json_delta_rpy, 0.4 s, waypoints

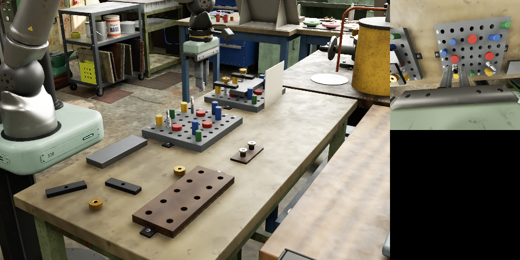R 431 303 124, 0 0 -100, -1 -100 0, 14. Base. Camera 1055 -666 483, -51 76 -40, 83 55 -2

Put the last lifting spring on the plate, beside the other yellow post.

{"arm": {"position": {"x": -36.0, "y": 1.7, "z": -17.0}, "rotation": {"roll": -0.1, "pitch": 0.4, "yaw": 0.0}, "grip": 0.00}, "base": {"forward": 0.0, "left": 0.1, "turn_left": 0.0}}
